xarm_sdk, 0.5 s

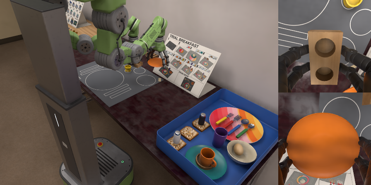R 517 -135 149, 0 0 -100, 4 100 0, 120, tips 19 -71 147, 18 65 147, -18 63 148, -18 -69 146. L 416 -19 149, 0 0 -100, 100 3 0, 47, tips 19 32 146, 18 -31 146, -18 -31 146, -18 32 146. Base. Camera -499 -849 823, 61 52 -60, 65 -76 0
right.set_servo_cartesian([517.3, -135.5, 148.9, 180.0, -0.1, 177.7])
right.set_gripper_position(812)
right.move_thumb(18.7, -71.3, 147.1)
right.move_index(18.4, 65.1, 147.3)
right.move_middle(-18.4, 62.7, 147.9)
right.move_ring(-18.4, -68.9, 146.0)
left.set_servo_cartesian([415.7, -18.8, 149.4, -180.0, 0.1, 91.7])
left.set_gripper_position(316)
left.move_thumb(18.6, 31.6, 146.3)
left.move_index(18.4, -31.4, 146.2)
left.move_middle(-18.4, -31.2, 146.1)
left.move_ring(-18.4, 31.7, 146.2)
base.move(0.0, 0.0, 0.0)

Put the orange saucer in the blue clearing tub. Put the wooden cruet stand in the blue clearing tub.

right.set_servo_cartesian([517.4, -134.7, 149.2, 180.0, -0.1, 177.7])
right.set_gripper_position(710)
right.move_thumb(18.5, -65.3, 149.0)
right.move_index(18.4, 47.3, 150.1)
right.move_middle(-18.4, 48.8, 150.1)
right.move_ring(-18.4, -45.9, 150.0)
left.set_servo_cartesian([415.8, -17.9, 149.6, -180.0, 0.2, 91.6])
left.set_gripper_position(216)
left.move_thumb(18.6, 21.8, 143.8)
left.move_index(18.4, -16.9, 143.1)
left.move_middle(-18.4, -15.4, 142.5)
left.move_ring(-18.4, 17.1, 143.0)
base.move(-11.5, -45.6, -1.5)
